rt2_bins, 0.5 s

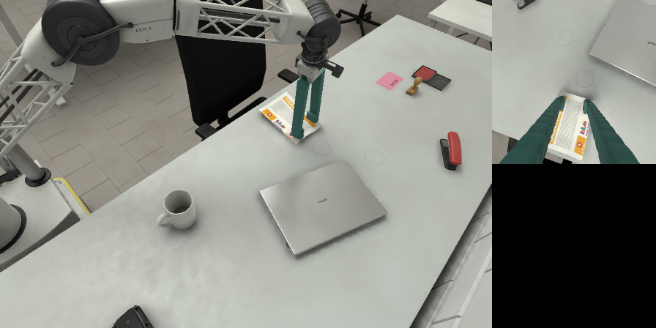R 575 1017 793, -2 22 -98, 5 -97 -22, 66. Camera 943 306 1535, -41 45 -79, 70 71 4

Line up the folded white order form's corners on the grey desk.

0 129 126 119 102 127 128 167
